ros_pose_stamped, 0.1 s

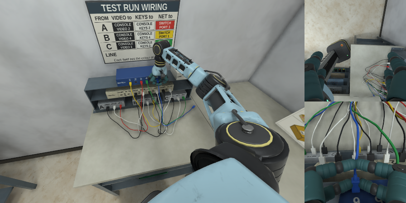R 543 -431 223, 2 4 -100, 47 88 4, 0, tips 19 -5 109, 19 6 109, -19 12 108, -19 -11 107. L 500 278 574, 0 0 -100, 91 -43 0, 112, tips 19 66 131, 19 -66 131, -19 -66 131, -19 66 131. Base. Head -38 45. Camera 117 -50 646, 56 -44 -71, -62 -79 0
right_pose: {position: {x: 0.5431, y: -0.4308, z: 0.2234}, orientation: {x: 0.244, y: 0.969, z: 0.022, w: 0.003}}
right_gripper: {position: 0.0000}
right_thumb: {thumb_x: 0.0186, thumb_y: -0.0049, thumb_z: 0.1087}
right_index: {index_x: 0.0186, index_y: 0.0060, index_z: 0.1089}
right_middle: {middle_x: -0.0186, middle_y: 0.0122, middle_z: 0.1078}
right_ring: {ring_x: -0.0186, ring_y: -0.0114, ring_z: 0.1070}
left_pose: {position: {x: 0.4997, y: 0.2776, z: 0.5741}, orientation: {x: 0.844, y: 0.536, z: -0.001, w: 0.001}}
left_gripper: {position: 0.1117}
left_thumb: {thumb_x: 0.0186, thumb_y: 0.0661, thumb_z: 0.1311}
left_index: {index_x: 0.0186, index_y: -0.0661, index_z: 0.1310}
left_middle: {middle_x: -0.0186, middle_y: -0.0661, middle_z: 0.1310}
left_ring: {ring_x: -0.0186, ring_y: 0.0661, ring_z: 0.1310}
base: {forward: 0.0000, left: 0.0000, turn_left: 0.000}
head: {pan: -0.664, tilt: 0.785}

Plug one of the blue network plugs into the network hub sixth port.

right_pose: {position: {x: 0.5430, y: -0.4315, z: 0.2227}, orientation: {x: 0.245, y: 0.969, z: 0.022, w: 0.003}}
right_thumb: {thumb_x: 0.0186, thumb_y: -0.0120, thumb_z: 0.1077}
right_index: {index_x: 0.0186, index_y: 0.0100, index_z: 0.1069}
right_middle: {middle_x: -0.0186, middle_y: 0.0122, middle_z: 0.1068}
right_ring: {ring_x: -0.0186, ring_y: -0.0124, ring_z: 0.1071}
left_pose: {position: {x: 0.5003, y: 0.2772, z: 0.5739}, orientation: {x: 0.844, y: 0.536, z: -0.002, w: 0.001}}
